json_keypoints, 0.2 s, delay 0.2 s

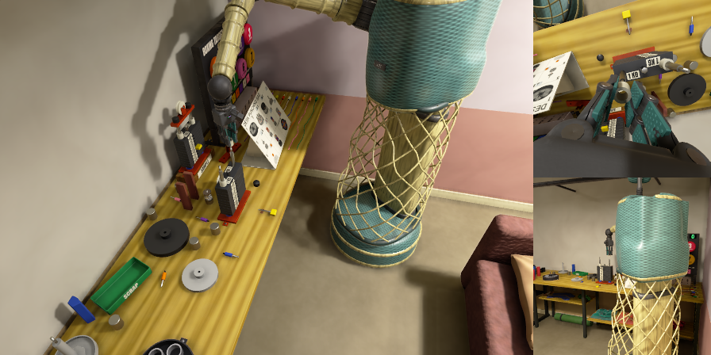R 842 -162 345, 0 0 -100, 99 17 0, 22. Base. Camera 1274 908 1194, -35 -64 -69, -84 54 -7
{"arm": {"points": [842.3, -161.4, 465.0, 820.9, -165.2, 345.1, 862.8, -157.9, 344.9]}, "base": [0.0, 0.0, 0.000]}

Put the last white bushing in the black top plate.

{"arm": {"points": [840.6, -161.5, 453.9, 830.7, -162.5, 333.8, 850.8, -159.0, 333.9]}}
